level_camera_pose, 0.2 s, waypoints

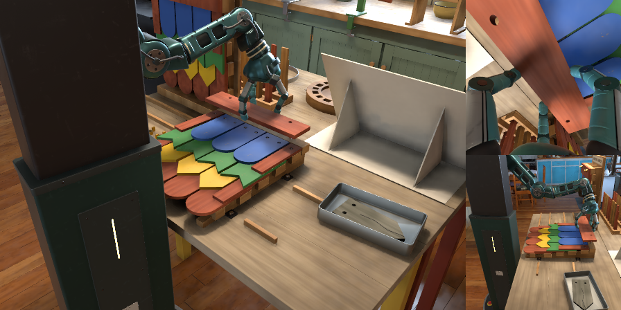R 79 515 1075, -2 100 -2, -97 -2 24, 85, tips 0 -49 152, 50 29 153, -40 23 152. Base. Camera 633, 1 53 85, 100 -1 0
R520629519498600498403498524085t500500500i500500500m500500500 B500500500

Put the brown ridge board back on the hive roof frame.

R521629519498600498403499525070t500507499i479489498m512493498
